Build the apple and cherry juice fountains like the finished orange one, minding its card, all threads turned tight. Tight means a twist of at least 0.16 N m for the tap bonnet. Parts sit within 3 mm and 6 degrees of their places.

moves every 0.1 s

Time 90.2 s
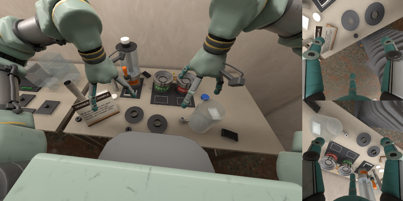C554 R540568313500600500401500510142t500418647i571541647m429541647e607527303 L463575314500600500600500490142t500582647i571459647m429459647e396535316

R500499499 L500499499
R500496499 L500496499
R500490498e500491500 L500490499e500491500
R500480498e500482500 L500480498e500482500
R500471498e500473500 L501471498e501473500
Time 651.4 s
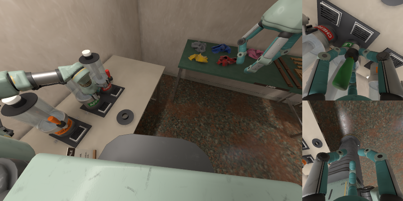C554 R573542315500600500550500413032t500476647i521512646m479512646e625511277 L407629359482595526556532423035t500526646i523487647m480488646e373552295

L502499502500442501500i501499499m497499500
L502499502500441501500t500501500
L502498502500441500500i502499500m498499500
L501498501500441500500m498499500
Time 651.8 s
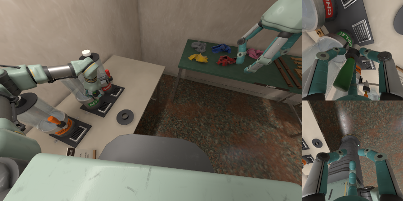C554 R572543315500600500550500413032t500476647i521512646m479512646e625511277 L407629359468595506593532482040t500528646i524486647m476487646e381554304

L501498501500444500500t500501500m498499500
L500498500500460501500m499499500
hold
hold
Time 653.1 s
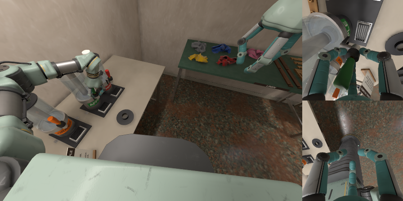C554 R573543315500600500550500413032t500476647i521512646m479512646e625511277 L407629359469595490590532529035t500528647i522488647m481489647e386555309

L501499497500536500500t500493498i490505497m507504497e490501490
L500499497500550500500t500489496i485508493m513507493
L500499496500556500500t500491497i488508494m511506494
L500499496500558500500m511505495
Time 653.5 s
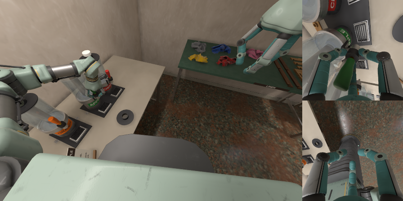C554 R572543315500600500550500413032t500476647i521512646m479512646e625511277 L407630359468595506593532483031t500525646i519488646m481490646e381555304

L499498495500559500500
L499498496500559500500
L499498496500556500500
L499498497500540500500t500491497i487509493m513506494
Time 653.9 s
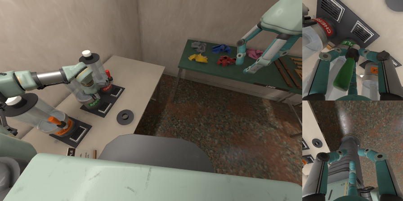C554 R573543315500600500550500413032t500476647i521512646m479512646e625511277 L407630359479595525561532428031t500525646i520488646m481490646e373554294

L500498497t500490496i485510492m514507493
Lt500489496i483511491m516508492
hold
hold
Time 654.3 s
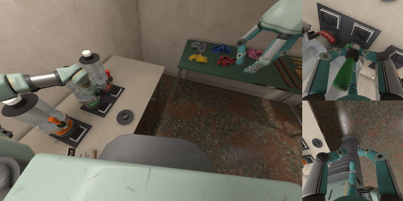C554 R573543315500600500550500413032t500476647i521512646m479512646e625511277 L407630359484595528546532417030t500524646i520488646m481490646e371553291

hold
Lt500495498i491506496m508504496
L501498498500495500500t500501500i500501500m500501500
L501498499500479500500t500502500i501499500m499499500
L502498499500461500500t500503500i502499500m498499500
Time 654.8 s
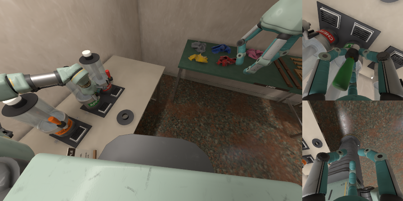C554 R573543315500600500550500413032t500476647i521512646m479512646e625511277 L407630359483595527551532420033t500526646i522487647m480489646e372553292

L503498501500448500500t500503500i502499500m497499500
L503498502500443500500t500501500i501499499
L502499502500441500500
L501499501500441500500i502499500m497498500
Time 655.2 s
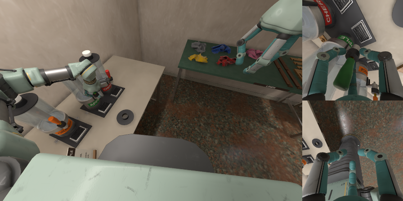C554 R573543315500600500550500413032t500476647i521512646m479512646e625511277 L407630359470595512589532466038t500528646i523486646m478488646e379555302

L501498501500441501500t500501500
L500498501500444501500t500501501
L501498500500460500500t500501501
L500499499500479500500m499499500
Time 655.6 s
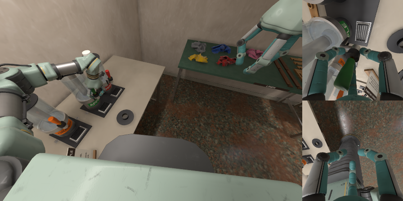C554 R572543315500600500550500413032t500476647i521512646m479512646e625511277 L407630359469595491591532526042t500529646i525485647m475486646e385557308

Lt500501500
hold
hold
Lt500495500i496503500m504502500
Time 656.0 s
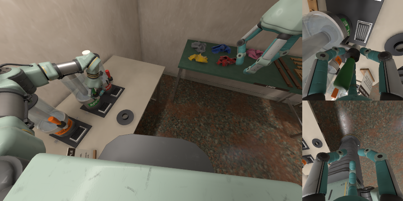C554 R572543315500600500550500413032t500476647i521512646m479512646e625511277 L407630359470595489589532532043t500530646i525485647m475485646e386557309

L501498500500501500500t500495500
Lt500495500i495503500
L500498499500501500500t500501500i495503500m504502500
L500498498500502500500i499500500
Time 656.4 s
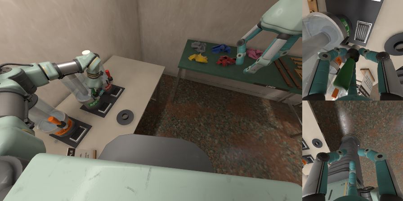C554 R573543315500600500550500413032t500476647i521512646m479512646e625511277 L407630359470595489589532531035t500526647i521488647m478487646e386557309

L500499498500505500500m501501500
L500499498500520500500t500493498i493504497m505503498
L500499497500536500500t500488496i486508494m511506495
L500498496500550500500t500491497i489507495m509504496
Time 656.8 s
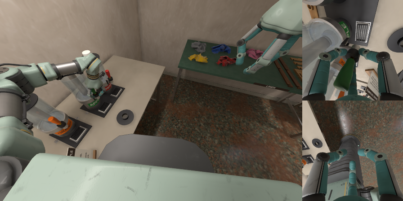C554 R572543315500600500550500413032t500476647i521512646m479512646e625511277 L407630359468595495594532513032t500525646i519488647m480489646e384556307

L500498495500556500500t500491497i489508495m510505496
L499498495500558500500i489508494m511505495
L499498495500559500500t500490497i488509494m512505495
L498498495501559500500t500489496i486510493m513506494
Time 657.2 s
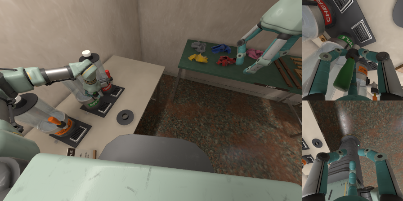C554 R572543315500600500550500413032t500476647i521512646m479512646e625511276 L407630359471595514585532459031t500525646i519488647m480489646e377554300

L498498496501556500500t500487495i484510492m515507493
L499498496500539500500i483511491
L499498497500521500500
hold
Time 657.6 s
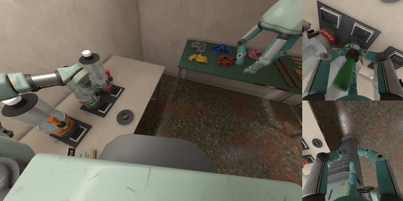C554 R573543315500600500550500413032t500476647i521512646m479512646e625511277 L407630359484595528547532418030t500524646i519488647m481489646e371553292

hold
hold
hold
L500498498500498501500t500494498i491506496m508504497
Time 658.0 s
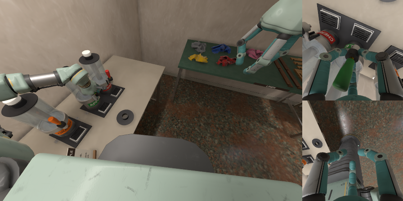C554 R572543315500600500550500413032t500476647i521512646m479512646e625511276 L407630359485595528546532417030t500524646i519488647m481489646e371553291

L500498498500495501500t500501500i499500500m501500500
L501498499500479500500t500502500i501499500m499499500
L501498499500462500500t500503500i502499500m498499500
L502499500500448500500t500503500i502499500m497499500
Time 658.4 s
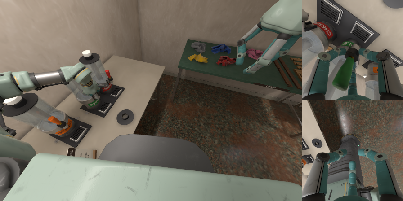C554 R573543315500600500550500413032t500476647i521512646m479512646e625511277 L407630359478595523566532432036t500527646i523486648m479488646e373553295

L502499502500442500500t500503500i502499499m497499500
L502498502500441500500t500501500i501499499
L502498502500441500500i502499500m498499500
L501498501500441501500t500501500i502499500m498499500
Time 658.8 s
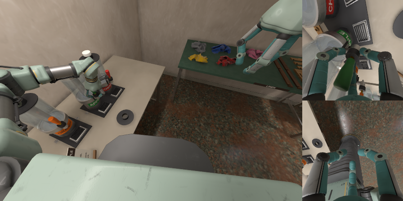C554 R572543315500600500550500413032t500476647i521512646m479512646e625511277 L407630359468595503594532490041t500529646i524485647m476486646e381555304

L501498501500444501500t500501500
L500499500500460501500i501500500
hold
hold
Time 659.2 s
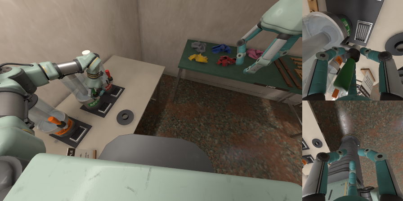C554 R572543315500600500550500413032t500476647i521512646m479512646e625511277 L407630359469594489589533531043t500529647i525485647m475486646e386557309

hold
L501498499
hold
hold
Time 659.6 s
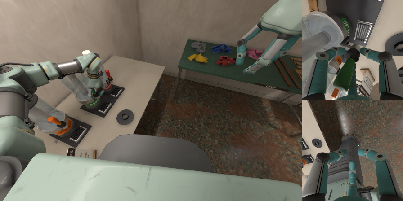C554 R573543315500600500550500413032t500476647i521512646m479512646e625511277 L407630359469594489589533531043t500530647i525485647m475486646e386557309

hold
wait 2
Lt500495500i495503500m504502500
L500498499500500499500
Lt500495500i495503500m504502500
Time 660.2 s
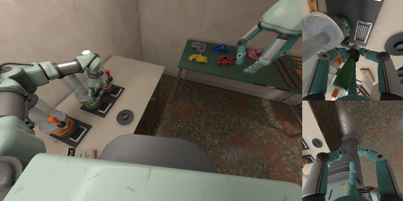C554 R572543315500600500550500413032t500476647i521512646m479512646e625511277 L407630360469595489589532531035t500526647i522487647m478487646e386557309

Lt500501500i495503500m504502500
L500499498501501500500t500501500i495503500m504502500
L500499498501505500500t500498500i498502499m501501500
L501499497501520500500t500492498i492505496m507504497
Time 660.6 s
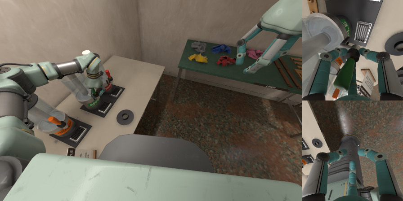C554 R572543315500600500550500413032t500476647i521512646m479512646e625511277 L407630359469595491590532528033t500526647i520488647m479489647e386557309

L501499497500536500500t500487495i486508492m513507493
L500499496500550500500t500486494i483511490m517509491
L500499496500556500500
L499498495500559500500i484511491m516508492
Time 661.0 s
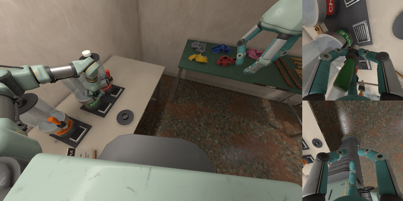C554 R572543315500600500550500413032t500476647i521512646m479512646e625511277 L407630359469595509592532475030t500524646i519488646m480489646e381555304

L499498495500559500500
L498498496501559501500i484510492
L498498496501555501500
L499498497501539500500
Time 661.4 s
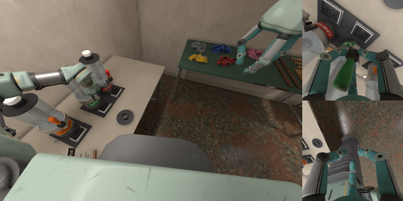C554 R573543315500600500550500413032t500476647i521512646m479512646e625511277 L407630359481595527556533424030t500524646i519488647m481489646e373553295

L499498498500521500500
L500498498
hold
Li483511490
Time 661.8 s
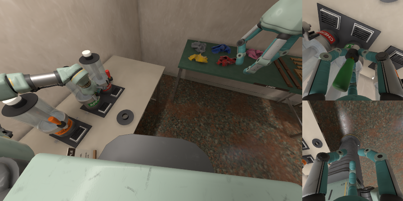C554 R573543315500600500550500413032t500476647i521512646m479512646e625511277 L407630359485595528547532418030t500524646i519488647m481489646e371553292

hold
Lt500494498i491506496m508504497
L500498498500499500500t500499500i500500501m501500500
L501498499500488500500t500502500i501499500m499499500
L501498500500471500500t500503500i502499500m498499500
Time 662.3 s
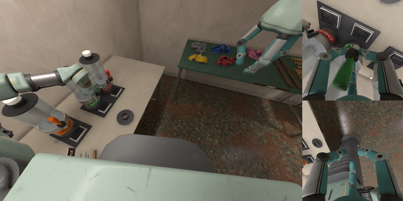C554 R572543315500600500550500413032t500476647i521512646m479512646e625511277 L407630359483595527552532421034t500525646i522487648m480487646e371553292

L502498501500454500500t500504499i502499499m497499499
L502499501500445501500t500503500i502498500m497499500
L502499501500442501500t500501500m497499500
L502498502500441501500i503498499
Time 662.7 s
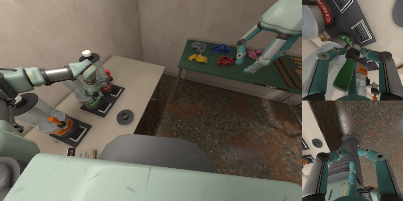C554 R573543315500600500550500413032t500476647i521512646m479512646e625511277 L407630359470595511589532467040t500528646i524485647m477486646e378554301

L501498501500441500500t500501500i502499499m498499500
L501498501500441500500
L500498500500452500500i501500500
L500499500500470500500m499500500
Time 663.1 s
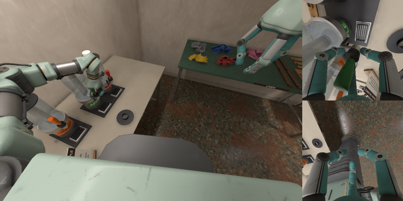C554 R572543315500600500550500413032t500476647i521512646m479512646e625511277 L407630359469595491591532526043t500529646i525485646m475486646e385556308

hold
hold
hold
L501498498500501501500t500497500i497502500m503501500
L501498499500502501500t500496500i496503500m504502500
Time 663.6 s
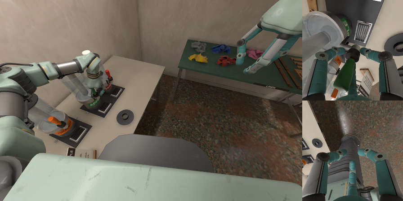C554 R572543315500600500550500413032t500476647i521512646m479512646e625511277 L407630359470595489589532532043t500529646i525485646m475486646e386557309

hold
Lt500496500i496503500m503502500
L500499498500502500500t500501500i496502500m503502500
L500499498500505500500i501500500m504502500
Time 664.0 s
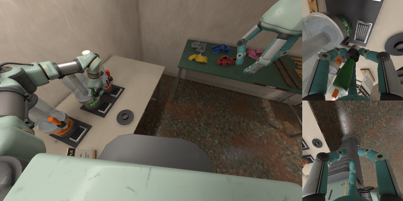C554 R573543315500600500550500413032t500476647i521512646m479512646e625511277 L407630359469594489590533530035t500526647i521487647m479488646e386556309

L500499497500520500500t500495499i495503498m505503498
L500499497500536500500t500490497i489506495m509505495
L500499496500550500500t500494498i492505497m506503497
L500499496500556500500t500494498i492506496m508503497
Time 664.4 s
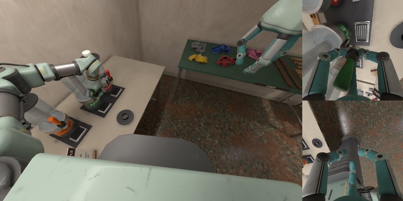C554 R572543315500600500550500413032t500476647i521512646m479512646e625511277 L407630359467594500594533499032t500525646i520487646m480489646e383555306

L499498495500558500500t500493497i491507495m510504496
L499498496500559500500t500492497i490508495m511504496
L499498496500559500500m511505495
L499498496500556500500t500490497i488509494m513505495
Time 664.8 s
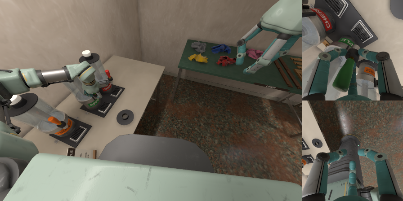C554 R572543315500600500550500413032t500476647i521512646m479512646e625511277 L407630359473594519577533445031t500524646i520488646m480489646e375553297

L499498497500539500500t500490496i487509493m513506494
L500498498500521500500t500489495i485510492m515507493
Li484510492
Lt500489496
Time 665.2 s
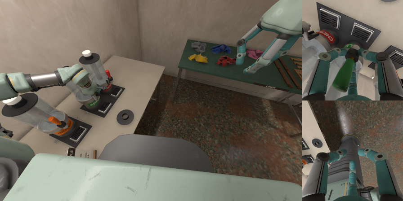C554 R573543315500600500550500413032t500476647i521512646m479512646e625511277 L407630359484595528547533418030t500523646i520487646m481489646e372553292

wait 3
L500498498
hold
L500497497
hold
hold
L501497498500499500500t500492497i488508494m512505495
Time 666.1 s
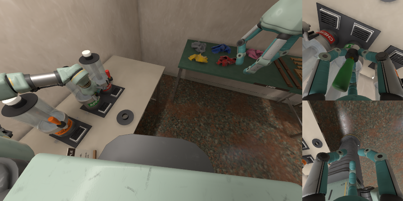C554 R573543315500600500550500413032t500476647i521512646m479512646e625511276 L407630359484595528546532417030t500523646i520487646m481489646e371553292

L501497498501495500500t500497499i496503498m504502498
L501497498501480500500t500501500i501500500m499500500
L502498499500463500500t500502500i501499500m498499500
L502498500500449500500t500503500i502498500m497499500
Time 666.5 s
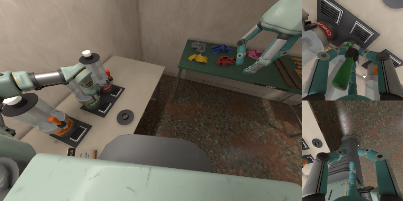C554 R573543315500600500550500413032t500476647i521512646m479512646e625511277 L407630359478595523567532433035t500525646i523486647m479488646e373553295

L503498502500443501500t500503500
L502499502500441501500t500502500m498499500
L502499502500441500500i501499500m498499500
L501499501500441500500t500501500i501500500m498499500
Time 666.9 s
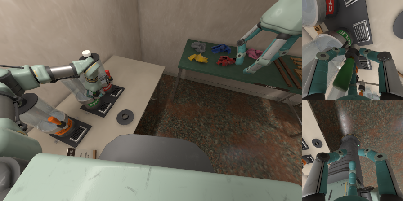C554 R572543315500600500550500413032t500476647i521512646m479512646e625511277 L407630359468595503594532491040t500528646i524485647m477486646e381554304

L500498501500444500500i501500500
L501498500500460500500i501500500m498499501
Lt500501501i501500500
Lt500501500
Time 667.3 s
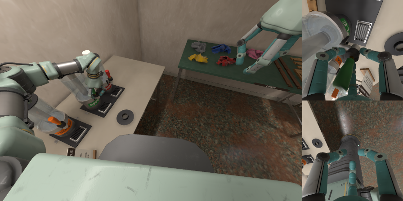C554 R572543315500600500550500413032t500476647i521512646m479512646e625511277 L407630359470595489589532531043t500529647i525485647m475485647e386556309

Lt500501500
hold
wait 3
L499499499
hold
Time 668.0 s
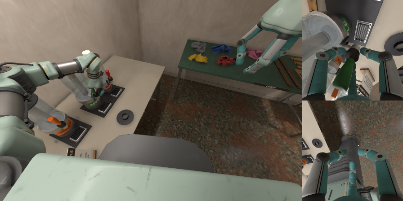C554 R573543315500600500550500413032t500476647i521512646m479512646e625511277 L407630359470595489589532531043t500530646i525485647m475485647e386556309

L499499499
hold
hold
L500499499t500495500i496503500m505503500
hold
